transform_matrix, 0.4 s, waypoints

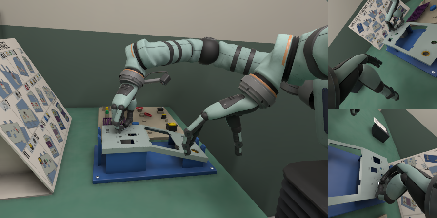R 672 -124 60, 0 0 -100, 54 84 0, 4, tips 12 26 90, 15 49 92, 6 37 55. L 503 57 97, 4 0 -100, -100 7 -4, 81, tips 13 10 103, 17 -88 105, 3 -88 105. Base. Camera 661 447 294, -15 -94 -29, -99 13 7
right matrix: -0.843 0.538 0.004 0.672 0.538 0.843 -0.003 -0.124 -0.005 -0.001 -1.000 0.060; gripper: 0.004; thumb: 0.012 0.026 0.090; index: 0.015 0.049 0.092; middle: 0.006 0.037 0.055
left matrix: -0.074 -0.996 0.039 0.503 -0.997 0.074 -0.002 0.057 -0.001 -0.039 -0.999 0.097; gripper: 0.081; thumb: 0.013 0.010 0.103; index: 0.017 -0.088 0.105; middle: 0.003 -0.088 0.105
base: 0.000 0.000 0.000

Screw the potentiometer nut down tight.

right matrix: -0.648 0.761 0.003 0.672 0.761 0.648 0.001 -0.125 -0.001 0.003 -1.000 0.059; gripper: 0.000; thumb: 0.016 0.036 0.086; index: 0.017 0.037 0.086; middle: 0.006 0.038 0.053
left matrix: -0.074 -0.996 0.038 0.504 -0.997 0.074 -0.003 0.057 0.000 -0.038 -0.999 0.097
